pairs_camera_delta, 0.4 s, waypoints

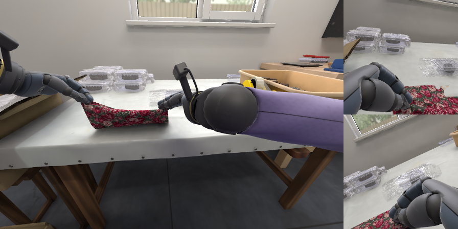R -24 -24 355, -81 22 55, 43 -41 80, 0, tips 18 40 105, 26 41 107, 7 41 107. L -232 -38 337, 69 56 45, 24 41 -88, 0, tips 17 -39 106, 26 -41 107, 7 -42 107. Head -6 27. Camera 989, 0 -89 -46

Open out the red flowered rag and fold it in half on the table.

R: position x=-4 y=-12 z=+28 rotation rx=-0.3 ry=+0.3 rz=+0.2 thumb thumb_x=+4 thumb_y=+32 thumb_z=-19 index index_x=+0 index_y=-22 index_z=-16 middle middle_x=+0 middle_y=-13 middle_z=-8 | L: position x=-4 y=-11 z=+39 rotation rx=+0.1 ry=-0.2 rz=-0.1 thumb thumb_x=+2 thumb_y=-18 thumb_z=-7 index index_x=+0 index_y=+12 index_z=-7 middle middle_x=+0 middle_y=+8 middle_z=-5
